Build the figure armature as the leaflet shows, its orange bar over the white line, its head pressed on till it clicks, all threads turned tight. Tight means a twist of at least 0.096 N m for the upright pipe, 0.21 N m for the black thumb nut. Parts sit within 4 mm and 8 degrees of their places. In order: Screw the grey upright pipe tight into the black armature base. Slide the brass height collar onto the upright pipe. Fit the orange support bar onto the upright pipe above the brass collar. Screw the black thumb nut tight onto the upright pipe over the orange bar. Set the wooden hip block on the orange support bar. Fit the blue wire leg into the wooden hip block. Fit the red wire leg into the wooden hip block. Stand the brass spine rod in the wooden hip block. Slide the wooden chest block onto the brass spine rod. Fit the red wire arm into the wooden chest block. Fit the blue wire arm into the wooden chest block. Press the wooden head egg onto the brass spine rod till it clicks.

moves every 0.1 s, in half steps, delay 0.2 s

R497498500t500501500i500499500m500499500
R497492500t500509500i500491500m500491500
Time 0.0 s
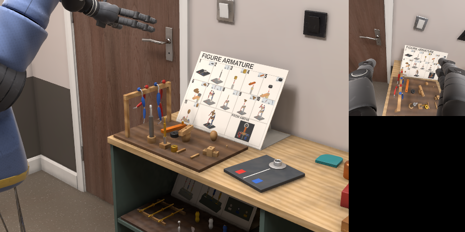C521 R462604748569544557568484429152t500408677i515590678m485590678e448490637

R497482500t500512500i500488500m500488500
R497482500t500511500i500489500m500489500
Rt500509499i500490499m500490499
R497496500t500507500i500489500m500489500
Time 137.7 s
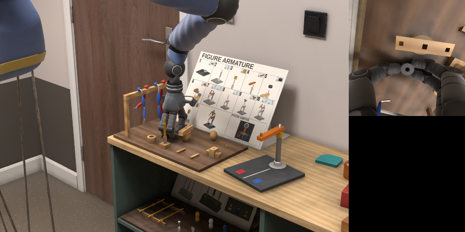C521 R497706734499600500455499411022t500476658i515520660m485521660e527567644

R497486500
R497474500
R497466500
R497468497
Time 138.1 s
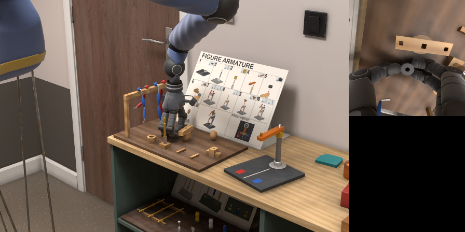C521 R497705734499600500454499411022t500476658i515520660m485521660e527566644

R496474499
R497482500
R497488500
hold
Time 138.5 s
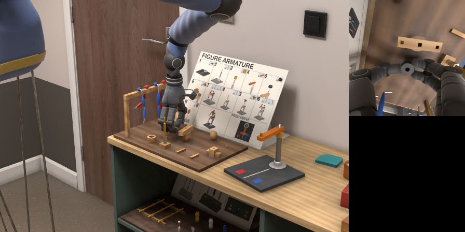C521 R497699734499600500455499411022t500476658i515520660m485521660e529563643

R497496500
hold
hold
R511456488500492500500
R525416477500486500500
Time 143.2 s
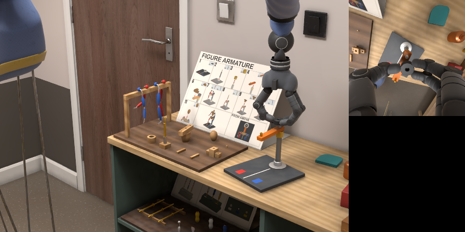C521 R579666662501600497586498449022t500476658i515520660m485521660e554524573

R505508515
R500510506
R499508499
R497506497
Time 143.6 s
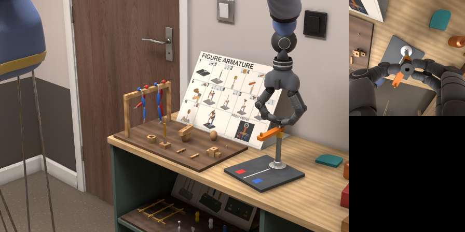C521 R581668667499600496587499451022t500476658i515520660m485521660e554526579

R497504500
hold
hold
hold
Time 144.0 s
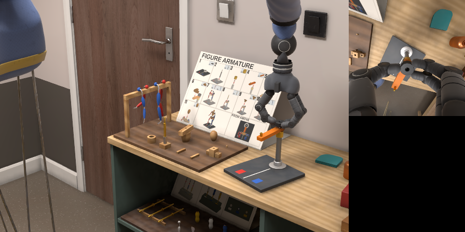C521 R581670667500600497587499451022t500476658i515520660m485520660e554527580

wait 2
R497498497500516500500
R497498497500536500500
R497498497501564499500
R497498497500588497500
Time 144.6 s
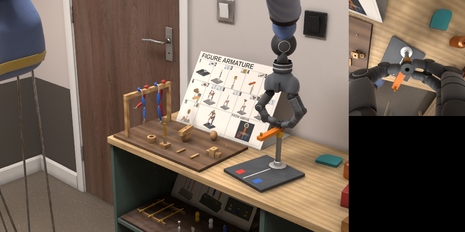C521 R581670667500600497585499447022t500476658i515520660m485520660e554527580

R497498497500600497500e499524499
R497498497500602497500
R497498497503604497500
R497498497503604497500
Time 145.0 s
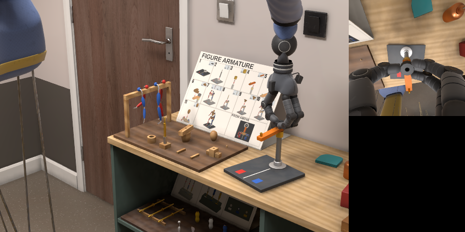C521 R581670667499600497543498410022t500476658i515519659m485520660e553531578

R496496496501602499500
R496496496501602499500e499520496
R496498496501604499500
R494496497501604499500
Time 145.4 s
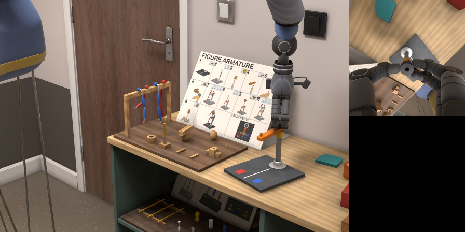C521 R581670667499600498470498405022t500475658i515519659m485520659e553535574

R494496497501602499500
R494498497501602499500
R494498497501602499500e497516497
R494496497500604500500t500506498i500497499
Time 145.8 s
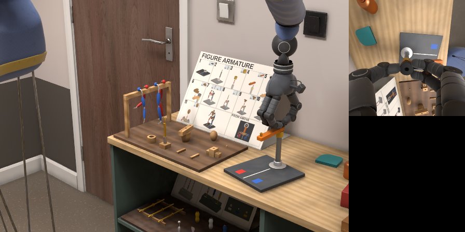C521 R581670667499600500409499459022t500475659i515519659m485520659e552540571

R494496497500602500500
R494498497500602500500
R496496499501602499500
R496498499500602500500
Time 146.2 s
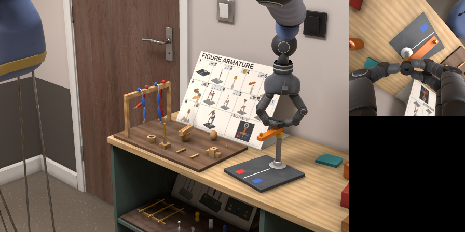C521 R581670667500600500403500523022t500475659i515518659m485520660e552542570

R494498500500604500500e496516501
R494498500500604500500
R494496500500602500500
R494496500500602500500
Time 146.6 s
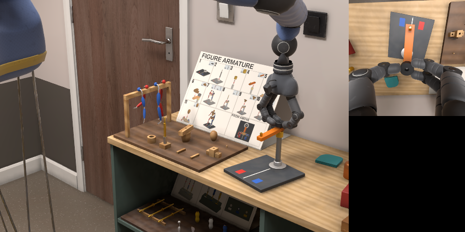C521 R581670667500600500452500588022t500475659i515518659m485521660e551547569

R494498500501602499500
R496498501501602499500e497516506
R497498500500602500500
R497496500500602500500
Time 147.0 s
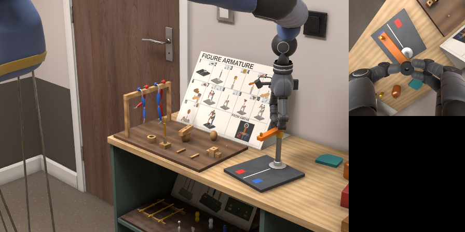C521 R581670667499600500515500599022t500476659i515519659m485521660e550550568

R497496500500576500500
R497498500500538500500
hold
hold
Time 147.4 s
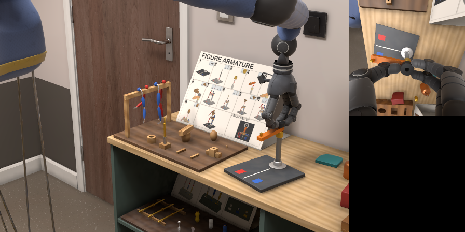C521 R581670667499600500574501568022t500476659i515519659m485521660e549553568

R496496499i500497500
R494496497500498500500t500502499i500499500m500497499
R496496496500492500500t500499500i500500499m500499500
R496496496500468500500t500498500i500501500m500501500
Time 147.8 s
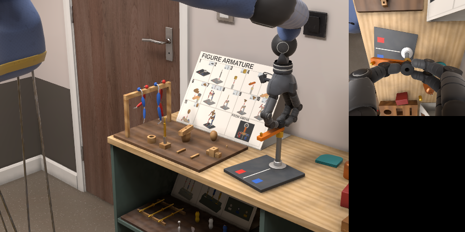C521 R581670667499600500577501564022t500476659i515519660m485521660e549553568

R496494496500440500500t500497500i500503500m500503500
R497494497499418499500t500496500i500503500m500504500e504484510
R497496500499404499500t500497500
R497496500500400500500i500501499
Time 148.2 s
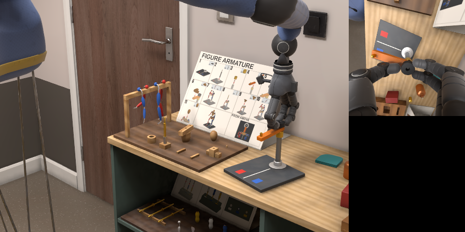C521 R581670666499600500547501588028t500473659i515523660m485524660e550551568

R499496499500400500500i500502500
R499496499500402500500m500501500
R499496501500400500500t500501500i500502500
R499496501500400500500e505484515
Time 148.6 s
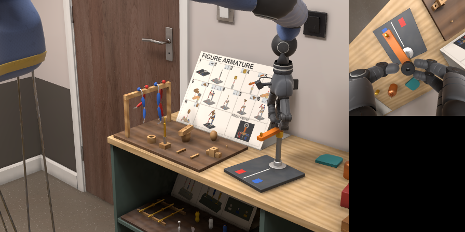C521 R581670666500600500486500599031t500471659i515524660m485526660e550549568

R499494501500400500500i500501500
R497494500500402500500
R497496500500402500500
R497496500501400499500
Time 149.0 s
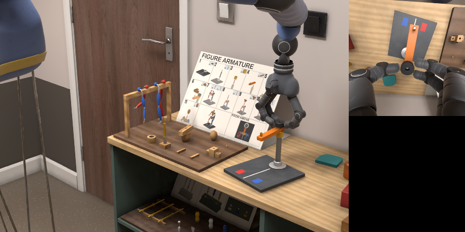C521 R581670666499600500424500565032t500472659i515526660m485526660e551545570

R499496501501400499500e504482513
R497498500499400499500
R497494503499400499500
R496496501500400500500
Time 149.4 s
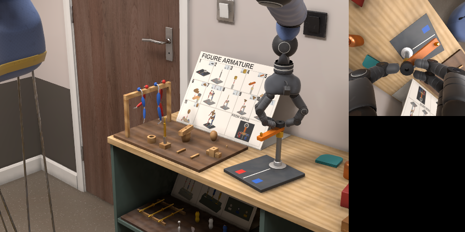C521 R581670667499600500400499498031t500472659i515526660m485526660e552542570

R496496501500400500500
R496496499500402500500
R494496500500398500500e503482517
R496496501500396500500
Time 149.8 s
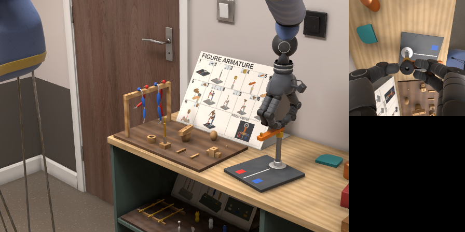C521 R581670667499600500433499426031t500472659i515526660m485526660e553538572

R496496501500396500500
R496496499500398500500
R496496499501396499500e503482514
R496496499501396499500
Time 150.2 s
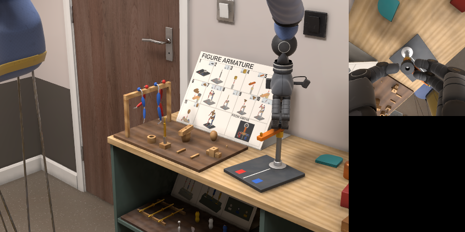C521 R581670667499600499492499400031t500472659i515526660m485526660e553534574

R496496499500396500500
R494496497500396500500
R496496499500404500500
R497496497500438500500
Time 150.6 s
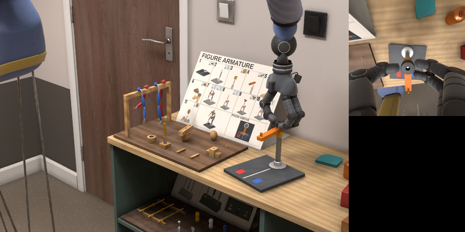C521 R580670667499600500563500422031t500472659i515526660m485526660e553530576

R497496500500476500500
hold
hold
Rt500504500i500496500m500495500
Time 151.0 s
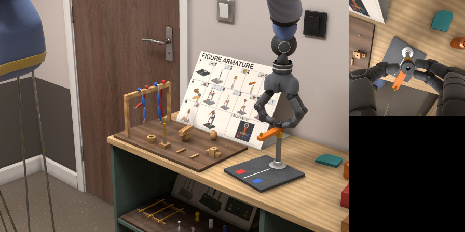C521 R580670667499600500587501450031t500472659i515526660m485526660e554527577

R497496500500506500500t500505500
R497496500500528500500t500505500i500495500m500495500
R497496500500554500500t500503500i500501500m500495500e499510501
R499496501500578500500t500498500i500499500m500499500
R500496500500594500500t500500498i500498499m500498498
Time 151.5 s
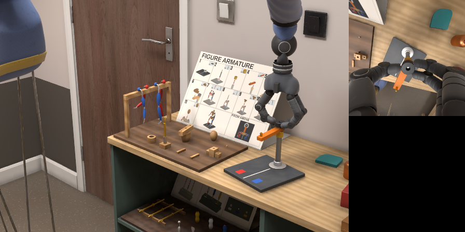C521 R580670667499600500579501439024t500476659i515523660m485522660e554528576

R499498499500604500500t500503497i500496498m500497497
R499498499500606500500t500505497i500496498m500496497
R499496499499604499500t500504499m500497499e497522500
R499496499499604499500t500504499i500496499m500496499
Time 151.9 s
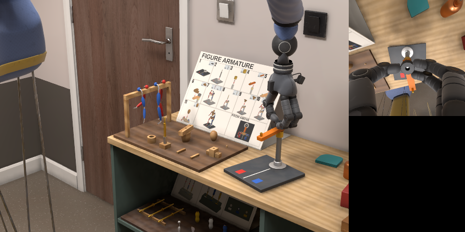C521 R581670667499600500532501405023t500476658i515522659m485520659e553532575

R497496500500604500500
R499496499500602500500t500504499
R497496497500600500500i500496499m500496499e497520500
R497496497500600500500
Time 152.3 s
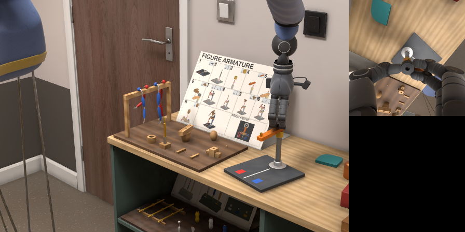C521 R581670667499600500458499409021t500477658i515521659m485519659e553536573

R497496497500600500500
R497498497501600499500
R497498497501600499500e497520497
R496498496500600500500
